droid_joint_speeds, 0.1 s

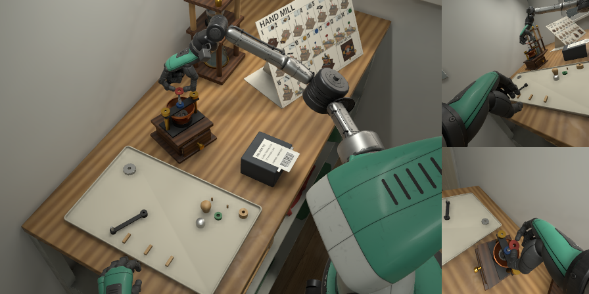R joints 108 64 -71 65 97 -77 -3, 620 -431 1053, -2 21 -98, 99 14 1, 11, tips 16 27 106, 18 63 108, 7 44 67, -10 41 60, -22 41 54. L joints 66 47 -43 94 114 -57 -35, 564 85 968, 1 -55 -83, -41 76 -51, 16, tips 15 -32 124, 21 -62 125, 4 -62 125, -13 -63 122, -28 -65 109. Torso joints 177. Base. Camera 256 473 2004, 16 -61 -78, -97 -25 -1

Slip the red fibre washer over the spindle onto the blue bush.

[0.00, 0.01, 0.00, 0.02, 0.00, 0.00, 0.01, 0.91, 0.000, 0.000, 0.000, 0.000, 0.000, 0.000, 0.000, 0.000, 0.000, 0.000, 0.000, 0.000, 0.000, 0.000, 0.000, 0.00, 0.01, 0.00, 0.02, 0.00, 0.00, 0.00, 0.84, 0.000, 0.000, 0.000, 0.000, 0.000, 0.000, 0.000, 0.000, 0.000, 0.000, 0.000, 0.000, 0.000, 0.000, 0.000, 0.000, 0.000, 0.000, 0.00]
